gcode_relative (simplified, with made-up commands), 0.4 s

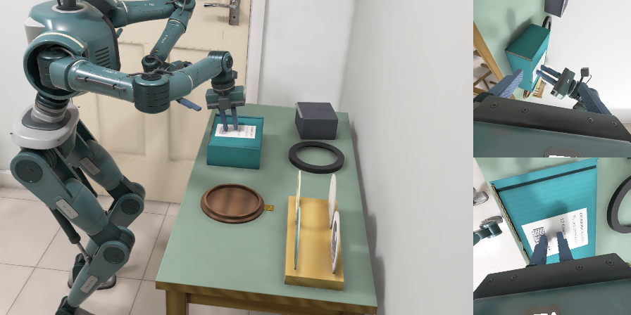R 518 -114 82, 20 0 -98, 98 -5 20, 20. L 415 16 133, 83 -54 -15, 17 -1 98, 110. Base. Camera 528 -1600 858, 1 86 -51, 100 2 5

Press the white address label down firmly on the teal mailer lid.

T1 G91 G1 X-9.8 Y-5.6 Z45.1 A-0.3 B-0.2 C0.0 S20.4
